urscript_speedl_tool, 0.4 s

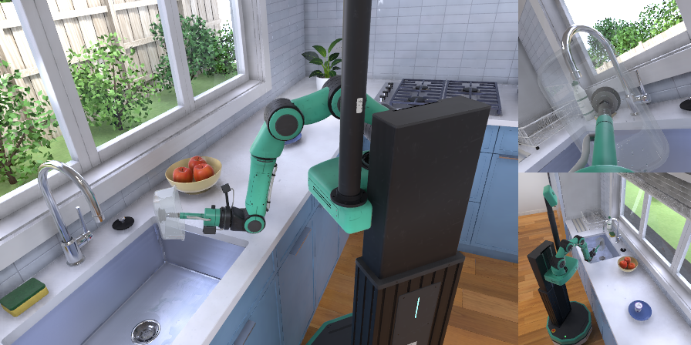R -335 567 834, -96 -24 -12, -20 34 92, 0. Camera 1632, -4 48 88, 100 9 0

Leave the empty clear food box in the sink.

speedl(in_tool([-0.088, 0.034, 0.018, -0.24, -0.66, -0.01]), a=5)
rq_move(255)
